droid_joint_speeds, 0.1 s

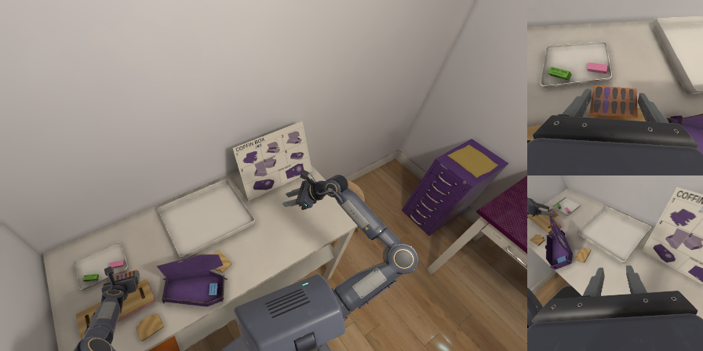R joints 91 44 111 93 142 -67 -32, 471 -341 325, 54 48 -69, 67 -74 0, 40. L joints 36 34 18 101 24 3 111, 591 340 94, 69 -14 -71, -21 -98 0, 86. Torso joints 450. Base. Camera -94 131 1319, 55 -34 -76, -50 -87 3

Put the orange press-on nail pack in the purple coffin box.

[0.00, 0.00, 0.00, 0.00, 0.00, 0.00, 0.00, 0.64, 0.50, -0.21, 0.71, 0.80, -0.08, -0.37, -0.22, 0.26, 0.000, 0.000, 0.000, 0.00]
